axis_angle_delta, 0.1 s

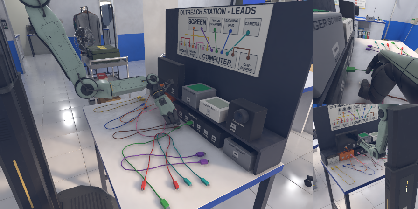R 630 -133 42, 45 -14 -88, -28 -96 1, 10, tips 22 35 128, 23 77 130, 8 52 89, -14 48 79. Camera 172 -937 566, 35 84 -42, 92 -39 -1

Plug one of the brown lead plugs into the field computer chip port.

position: -2.1 1.2 -0.5; rotation: 0.05 0.11 -0.99 8.1; gripper: 1.1; thumb: 0.0 -0.1 0.0; index: 0.0 0.0 0.0; middle: 0.0 0.0 0.0; ring: 0.0 0.0 -0.1
